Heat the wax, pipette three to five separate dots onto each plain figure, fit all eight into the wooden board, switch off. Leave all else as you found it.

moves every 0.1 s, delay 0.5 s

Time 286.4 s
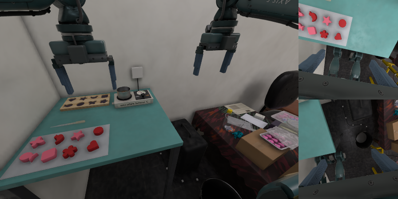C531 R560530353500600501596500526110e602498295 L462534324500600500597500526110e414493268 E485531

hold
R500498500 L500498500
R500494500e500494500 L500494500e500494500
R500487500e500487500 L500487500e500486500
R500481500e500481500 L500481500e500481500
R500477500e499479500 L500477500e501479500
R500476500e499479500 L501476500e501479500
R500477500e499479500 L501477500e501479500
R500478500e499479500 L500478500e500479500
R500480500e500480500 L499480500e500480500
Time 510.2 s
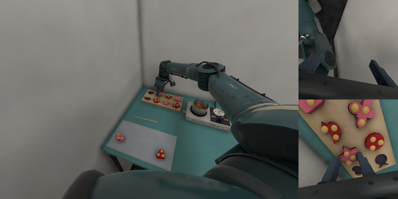C542 R521625407489599508440500420044e558550338 L437698202476581554406466509110e480587156 E473543

hold
hold
hold
R500494500
R500489500
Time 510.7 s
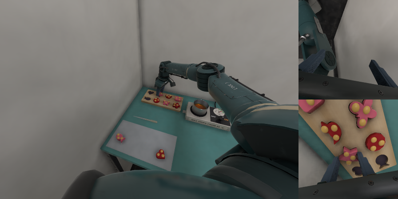C542 R521625407489599508440500420044e558550338 L437698202476581554406466509110e480587156 E473543

R500491500
hold
hold
hold
R500502500502500501500
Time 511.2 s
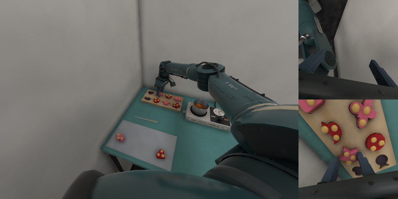C542 R521623407489599508440500420044e559549338 L437698202476581554406466509110e480587156 E473543

R500504500503500502500
R501505500503500502500
R500504499503500502500
R500504499
R500504500501500500500
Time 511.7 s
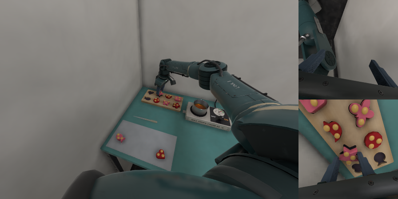C542 R521622407489599508440500420044e560548338 L437698202476581554406466509110e480587156 E473543

R500504501
R500504500
R500504500
R500503500
R500502500
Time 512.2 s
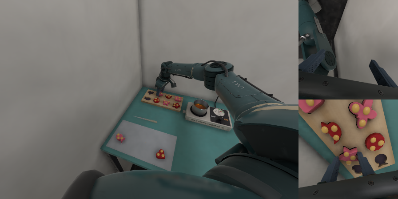C542 R521624407486598513440502420044e564549337 L437698202476581554406466509110e480587156 E473543

hold
hold
R499501500500500500510
R499501500500500500508
hold
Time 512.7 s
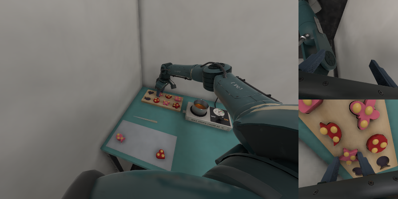C542 R521626407486598514440503420044e563550337 L437698202476581554406466509110e480587156 E473543

hold
hold
hold
R501489496500499500500
R499480491500496500500
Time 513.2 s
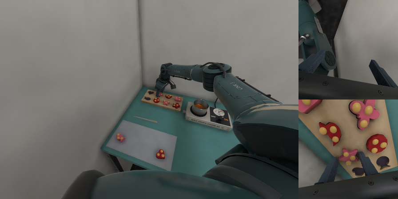C542 R521627407486598514440503420052e563550337 L437698202476581554406466509110e480587156 E473543

R491483482500489500500
R481493472500481499510
R473499462499473499500
R468500454499468499500
R466499451499466499500
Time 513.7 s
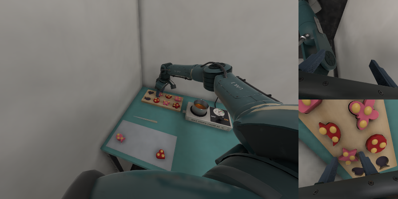C542 R521623406486598514441503419052e567547337 L437698202476581554406466509110e480587156 E473543

R466500450499466499500
R464500449499465499500e492497502
R464500448499465499500e487497503
R465500449499465499500e484498503
R465500449499465499500e477500504
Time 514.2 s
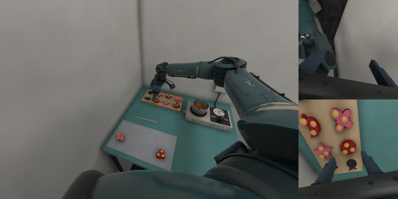C542 R508620387483598507482503402062e571544336 L437698202476581554406466509110e480587156 E473543

R466500450499465499500e473500504
R467500451499465499500
R467500451499466499500
R469500454499468499500
R473500459499472500500
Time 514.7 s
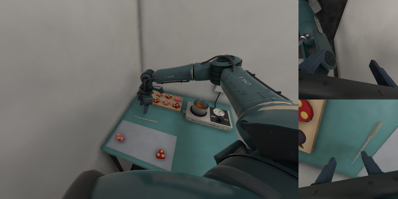C542 R489621359485599495547503412062e563543338 L437698202476581554406466509110e480587156 E473543

R478500467500477500500
R484500478500484500500
R490500486500490500500
R495500493500496500500
hold
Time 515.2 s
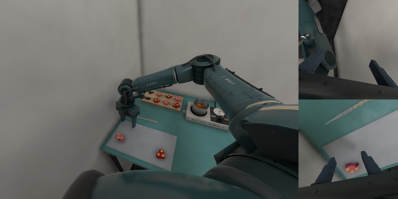C542 R472620333494599488590500457062e546544338 L437698202476581554406466509110e480586156 E473543

hold
R501500501499500500500
hold
hold
R500509499
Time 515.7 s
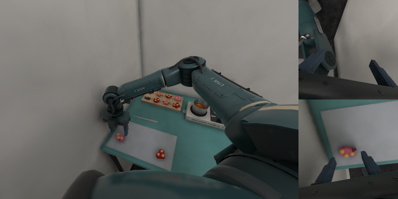C542 R466620323497599487597500478062e539544337 L437698202476581554406466509110e480586156 E473543

R500519498
R501521497
R500517498
R500510498
hold
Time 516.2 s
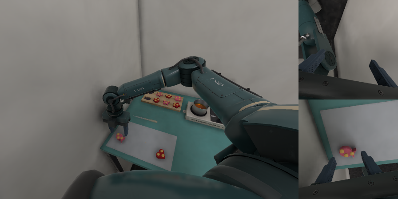C542 R466620323497599486597500478062e540545337 L437698202476581554406466509110e480586156 E473543

R500500500
R500500501501500500483
hold
hold
hold
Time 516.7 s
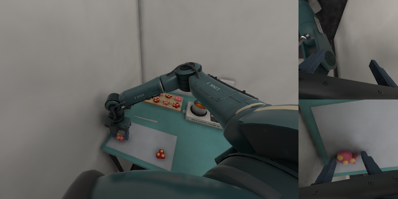C542 R466629322497599486597500478062e539549336 L437698202476581554406466509110e480586156 E473543

hold
hold
R500488500
R501477501500501500500
R505476506500508500500
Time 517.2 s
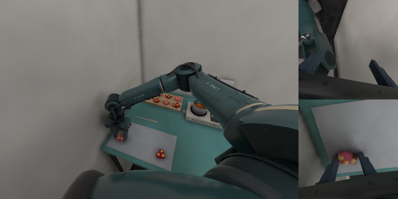C542 R466629322497599487597500478049e538549336 L437698202476581554406466509110e480586156 E473543

R509481512499516500500
R514489519499523500500e520490503
R518497525500529499500
R521501528500535499500
R522501529501537500500
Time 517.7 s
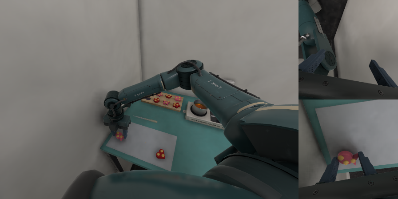C542 R467622323496599487597500476049e541545337 L437698202476581554406466509110e480586156 E473543

R522500531501537500500
R521500532500537500500
R519501533500538500500
R518501533501538499500
R516500534501538499500
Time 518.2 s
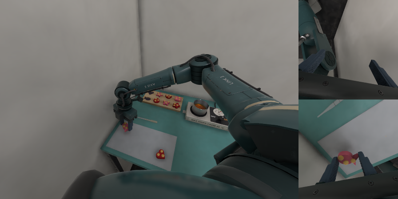C542 R476619335491599490572500430049e554543339 L437698202476581554406466509110e480587156 E473543

R515499534500538500500e508496499
R515500535500539500500
R514500535501538500500
R512500535501537500500
R511500536500537500500
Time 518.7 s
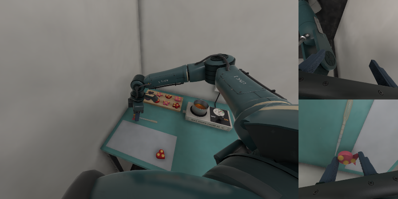C542 R486619353487599499509500400049e564542338 L437698202476581554406466509110e480587156 E473543

R509500537500538499500
R507500536501538499500
R506500535501536500500
R507500533501534500500
R506500527501528500500
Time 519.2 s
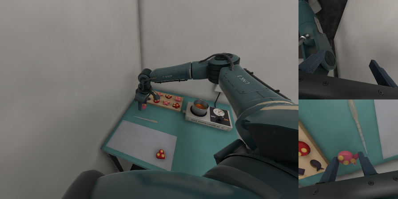C542 R493619372488599508441500419049e564542338 L437698202476581554406466509110e480587156 E473543

R504501521500522500500
R502506513500514500500
R501511507500508499500
R501509503
hold
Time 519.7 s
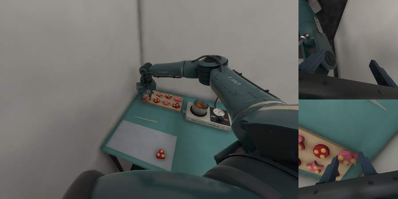C542 R497619391496599513403500474049e555544338 L437698202476581554406466509110e480587156 E473543

hold
hold
R500501501
R500503500
R501505500500499500500
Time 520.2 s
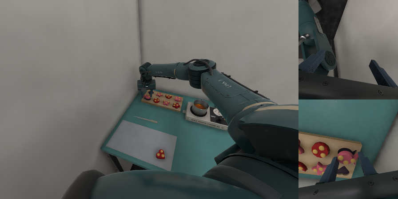C542 R498623396499599513400500493049e550547338 L437698202476581554406466509110e480587156 E473543

R501506500500498500500
R501505500
R500504500
R500504500
R500504500
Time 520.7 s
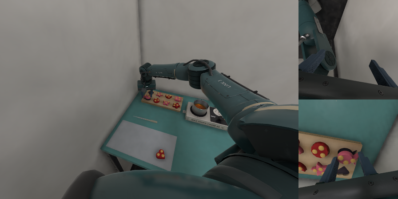C542 R498624396499599513400500493049e549548338 L437698202476581554406466509110e480587156 E473543

R500504500
R500504500
R500503499
R500500500
hold
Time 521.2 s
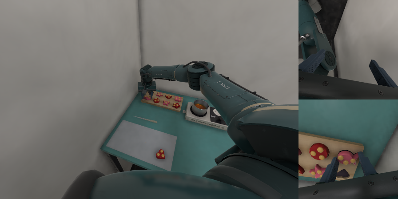C542 R498626396499599513400500491049e549549338 L437698202476581554406466509110e480587156 E473543

hold
hold
hold
hold
R500500500500500500510
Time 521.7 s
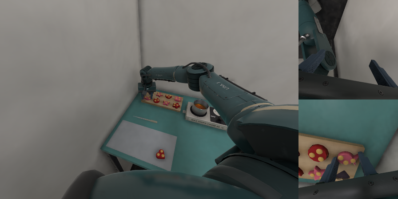C542 R498627396499599513400500491049e549550338 L437698202476581554406466509110e480587156 E473543

R500500500500500500508
hold
hold
hold
hold
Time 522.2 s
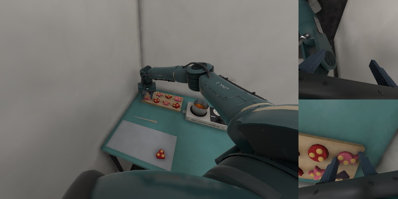C542 R498627396499599513400500491049e549550338 L437698202476581554406466509110e480587156 E473543

R500489497500499501500
R501480492501496501500
R504482481501489501500
R507492470501481502500
R509497459501474504500
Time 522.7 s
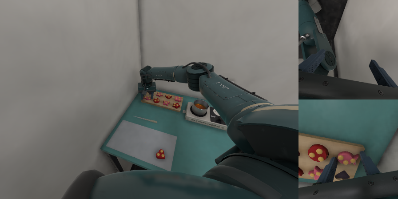C542 R498627396499599513400500491057e549550338 L437698202476581554406466509110e480587156 E473543

R510500450501468505500
R511500445502465505500
R512500443502463505500
R512500442501463505500
R512501442501463505500e533497484
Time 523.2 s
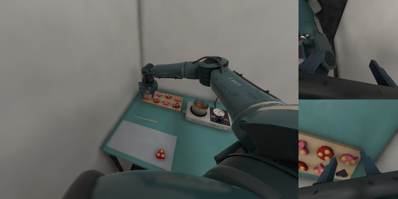C542 R501621386493599515405498470057e566544337 L437698202476581554406466509110e480587156 E473543

R512501441502462505500
R512500441502462505500
R513500442501463504500
R514500442501463505500
R513501443501464505500
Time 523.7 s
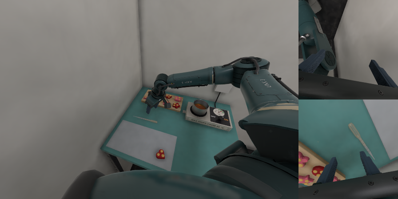C542 R507621357476597509443494418057e590542329 L437698202476581554406466509110e480587156 E473543

R513501446501467504500
R511500454501472504500
R509500464501477503500e508499493
R507500475501484502500e504498496
R504500484500489501500
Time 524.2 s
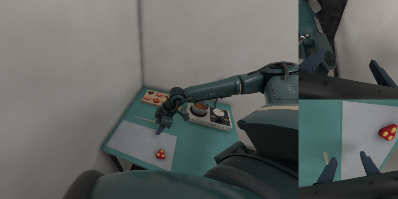C542 R515621325467594493511496401057e604543320 L437699202476581554406466509110e480587156 E473543

R502500492
hold
R500500500500500500500
hold
R499502500
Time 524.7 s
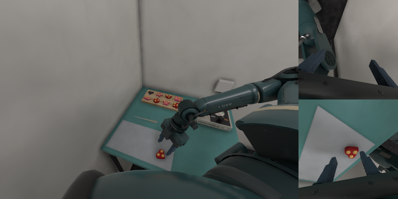C542 R520621305468593481552501414057e608542316 L437698202476581554406466509110e480587156 E473543

R496509499
R494517497
R493519496
R494516497
R497509498
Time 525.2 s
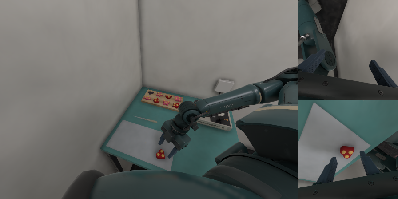C542 R520621304468593480554500416057e608543316 L437698202476581554406466509110e480587156 E473543

hold
hold
R500500500500500500480
hold
hold
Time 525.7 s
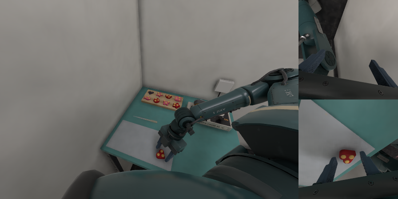C542 R517629302468593480554500416057e602546320 L437698202476581554406466509110e480587156 E473543

hold
hold
hold
hold
hold
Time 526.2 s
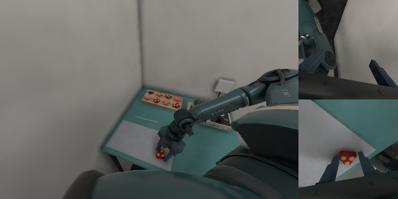C542 R517629302468593480554500416042e602546320 L437698202476581554406466509110e480587156 E473543

R500489501
R500478504500501500500
R498476517500505500500
R496480532500510500500
R494489547500514500500e499491502
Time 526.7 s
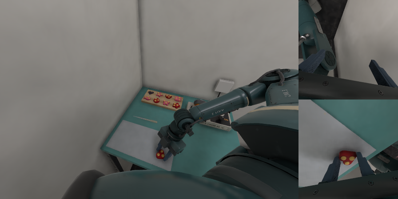C542 R517629302468593480554500416041e602546320 L437698202476581554406466509110e480587156 E473543

R493497555500516500500
R493500558500517500500
R494500558501518500500
R494500558501518500500
R494501558501518500500
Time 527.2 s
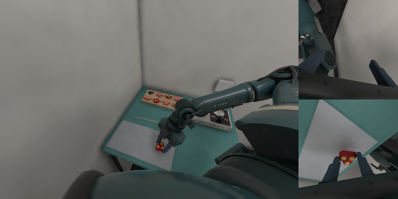C542 R516619312466593483545500411041e605542319 L437698202476581554406466509110e480587156 E473543

R494501558501518500500e483497513
R494500559501518500500
R494499559500518500500
R495500558500517500500
R495501558501517499500
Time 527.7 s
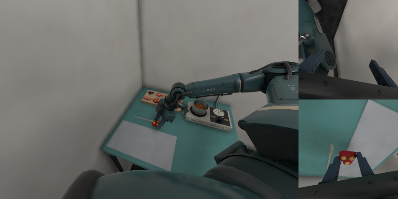C542 R512619343463593495514500401041e598542324 L437699202476581554406466509110e480587157 E473543

R495500558501518499500
R495500558501518500500
R495500558501518500500
R495501554501517500500
R495502549501515499500
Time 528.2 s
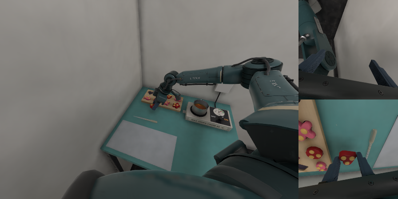C542 R509619375463593507481499402041e585543331 L437698202476581554406466509110e480587156 E473543

R497507533501510499500
R499512517501505500500
R500510507
hold
R500501500500500499500
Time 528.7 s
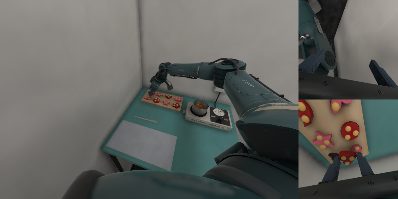C542 R506619406467593518450499413041e564548337 L437698202476581554406466509110e480587156 E473543

R501500499
hold
hold
hold
R500502500
